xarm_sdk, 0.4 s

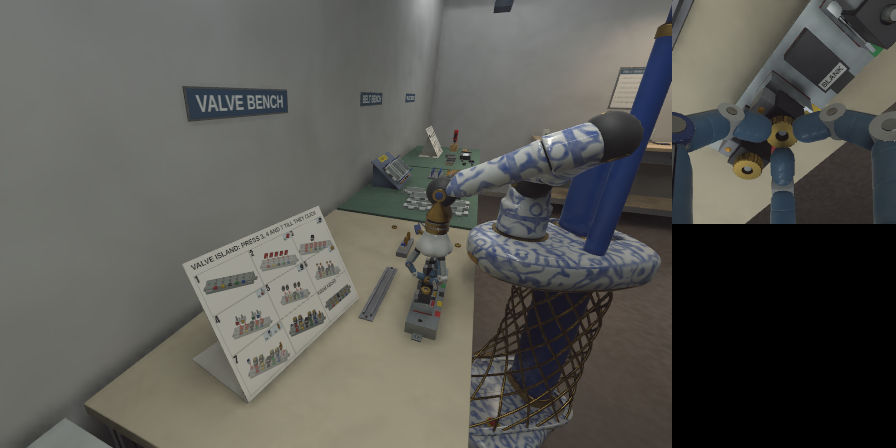R 412 144 97, 0 0 -100, -92 38 0, 19, tips 0 -18 132, 14 7 132, -16 8 132. Base. Camera 758 841 565, -12 -92 -38, -99 12 1
arm.set_servo_cartesian([412.1, 143.7, 97.3, -179.7, -0.1, -112.4])
arm.set_gripper_position(112)
arm.move_thumb(0.0, -18.5, 131.9)
arm.move_index(14.4, 7.3, 131.9)
arm.move_middle(-15.6, 7.8, 131.7)
base.move(0.0, 0.0, 0.0)

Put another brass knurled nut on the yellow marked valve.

arm.set_servo_cartesian([413.2, 143.4, 94.9, -179.8, -0.1, -80.3])
arm.set_gripper_position(158)
arm.move_thumb(0.0, -23.4, 132.0)
arm.move_index(17.5, 8.7, 131.9)
arm.move_middle(-18.7, 9.6, 131.7)
base.move(0.0, -0.1, 0.0)
